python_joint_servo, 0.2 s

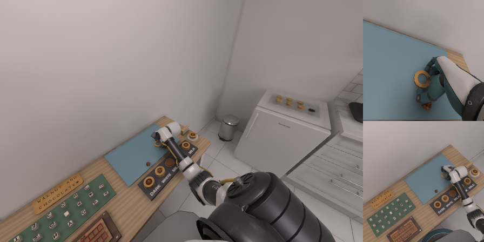R joints 21 13 86 21 -69 9, 563 -277 13, 2 24 -97, 100 -9 0, 37, tips 15 11 113, 15 83 115, 6 43 74, -10 41 66, -21 39 60. Torso joints 399. Base. Camera 62 -58 661, 58 -49 -65, -64 -77 1
arm.servo_j([0.367, 0.223, 1.508, 0.373, -1.202, 0.152])
arm.gripper.move(0.037)
arm.move_thumb(0.015, 0.011, 0.113)
arm.move_index(0.015, 0.083, 0.115)
arm.move_middle(0.006, 0.043, 0.074)
arm.move_ring(-0.010, 0.041, 0.066)
arm.move_little(-0.021, 0.039, 0.060)
torso.move(0.399)
base.move(0.000, 0.000, 0.000)

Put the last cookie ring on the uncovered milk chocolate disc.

arm.servo_j([0.360, 0.225, 1.489, 0.392, -1.174, 0.135])
arm.gripper.move(0.030)
arm.move_thumb(0.016, 0.016, 0.107)
arm.move_index(0.016, 0.079, 0.108)
arm.move_little(-0.021, 0.039, 0.059)
